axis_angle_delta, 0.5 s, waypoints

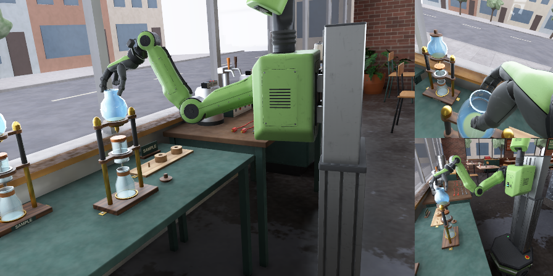R 672 -27 431, 17 37 -91, 98 -17 12, 60, tips 15 9 125, 23 85 126, 6 84 126, -10 40 65. Base. Camera -139 1005 595, 38 -88 -28, -92 -38 -7

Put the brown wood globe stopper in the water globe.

position: -0.5 -4.4 2.4; rotation: -0.62 -0.18 -0.76 4.2; gripper: 3.8; thumb: 0.0 1.0 0.0; index: 0.0 -1.3 0.0; middle: 0.0 -1.2 0.0; ring: 0.0 0.0 0.1
base: 0.0 0.0 0.0
